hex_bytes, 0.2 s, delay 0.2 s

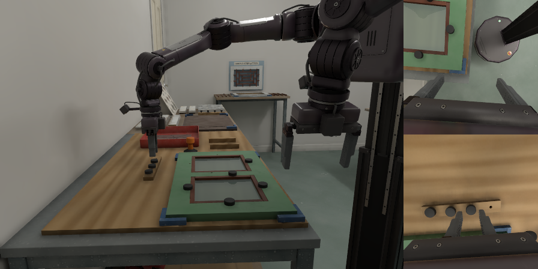R -169 263 882, 0 100 0, -2 0 100, 34. L 229 186 529, 0 98 20, 100 0 2, 110. Camera 330, 0 23 97, 100 2 0

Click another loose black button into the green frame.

80080387F800800800B12800800800800800800001
